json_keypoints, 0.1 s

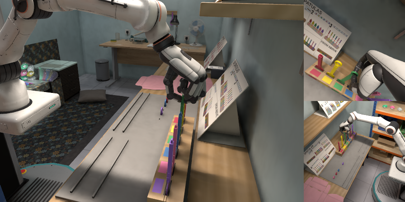R 835 -77 1022, -7 3 -100, 100 -2 -7, 0, tips 25 53 154, 26 78 157, 9 64 89, -14 61 80, -31 60 72. Base. Camera 864 -710 1315, -19 89 -42, 98 22 3
{"arm": {"points": [843.3, -80.7, 1141.7, 824.8, -76.4, 1022.8, 844.7, -76.8, 1021.4], "thumb": [24.6, 53.2, 154.4], "index": [26.2, 78.3, 156.9], "middle": [9.0, 64.3, 89.0], "ring": [-14.1, 61.1, 79.8], "little": [-31.0, 59.6, 72.3]}, "base": [0.0, 0.0, 0.000]}

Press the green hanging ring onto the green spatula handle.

{"arm": {"points": [843.0, -80.5, 1140.5, 824.1, -76.2, 1021.7, 844.0, -76.7, 1020.2], "thumb": [25.5, 61.1, 151.0], "index": [28.1, 69.4, 152.5], "middle": [9.1, 64.3, 88.9], "ring": [-14.3, 61.5, 79.5], "little": [-30.4, 59.6, 72.3]}, "base": [-0.1, 0.1, 0.000]}
